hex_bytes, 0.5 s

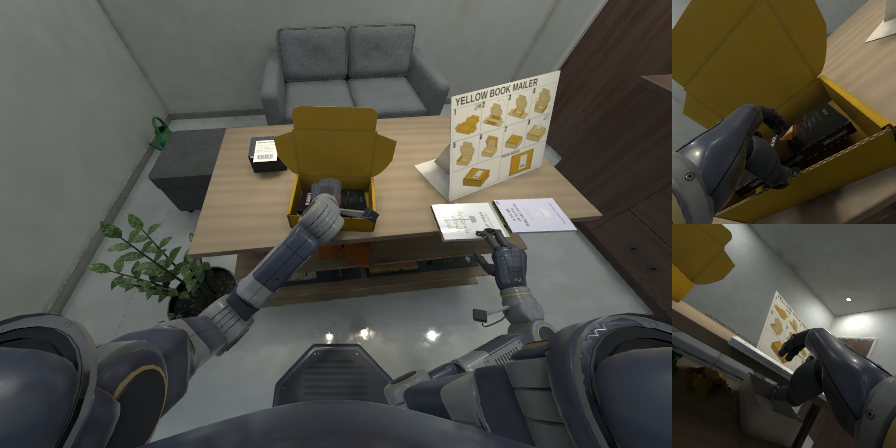R 401 542 315, -3 50 86, -1 -86 50, 48, tips 15 16 125, 24 78 125, 7 78 125, -10 41 66, -22 39 59. L -7 504 430, 1 94 34, -3 34 -94, 64, tips 15 -6 124, 24 -85 126, 7 -85 125, -10 -41 66, -21 -39 59. Base. Head 0 54. Camera 552, 0 82 58, 100 0 0

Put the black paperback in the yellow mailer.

8008008008008008008088008008008008008008008008008008008008008008007A979E52E86F81F84499E8116E67EF7FA87D7FA7F48857ED8008007DF8068007E6800800800800800
